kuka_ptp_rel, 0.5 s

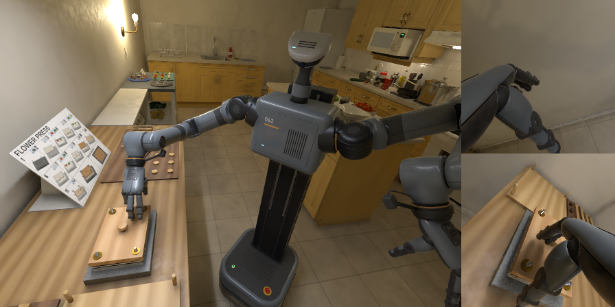R joints 7 56 -3 114 70 -71 -14, 541 -322 968, 0 0 -100, 78 63 1, 96, tips 17 -12 122, 29 104 124, 6 107 124, -13 40 67. L joints 61 136 -60 130 -97 72 -99, 379 443 1116, -1 0 -100, -50 -87 1, 96, tips 17 13 122, 29 -106 123, 6 -107 125, -18 -107 121. Torso joints 694. Camera 839 223 1548, -72 -45 -53, -57 82 8

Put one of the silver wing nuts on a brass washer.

R: PTP_REL {A1 -2.91, A2 2.31, A3 5.95, A4 1.28, A5 4.36, A6 -2.26, A7 -1.80}
R: GRIP(71.9)
R: SET_thumb({thumb_x -0.1, thumb_y 18.0, thumb_z 0.9})
R: SET_index({index_x -1.1, index_y -14.1, index_z 0.7})
R: SET_middle({middle_x 0.0, middle_y -14.0, middle_z 0.0})
L: PTP_REL {A1 0.07, A2 0.18, A3 0.02, A4 0.15, A5 0.07, A6 -0.01, A7 -0.01}
